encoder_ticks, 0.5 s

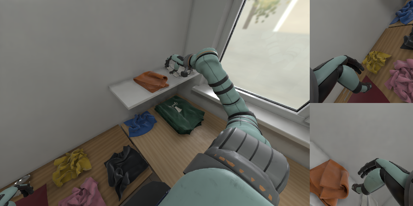R joints 2 65 37 124 80 -80 45, 423 -458 1312, 58 -4 -82, 81 -6 58, 28, tips 13 19 104, 18 60 105, 4 59 105. L joints 41 81 -58 137 59 -71 86, 373 241 1054, 0 0 -100, -98 20 0, 36, tips 13 -15 104, 17 -64 105, 3 -63 105. Torso joints 391. Base. Head -40 40. Camera 64 -56 1532, 58 -49 -65, -64 -77 1
2072,2784,2468,3463,2953,1135,2560,28,13,19,104,18,60,105,4,59,105,2517,2970,1391,3609,2716,1239,3030,36,13,-15,104,17,-64,105,3,-63,105,391,0,0,2048,1592,2504

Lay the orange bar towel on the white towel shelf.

2024,2517,2483,3521,2746,1373,2318,28,13,19,104,18,61,105,4,59,105,2517,2969,1391,3608,2715,1239,3030,36,13,-15,104,17,-64,105,3,-64,105,392,0,0,2048,1594,2504
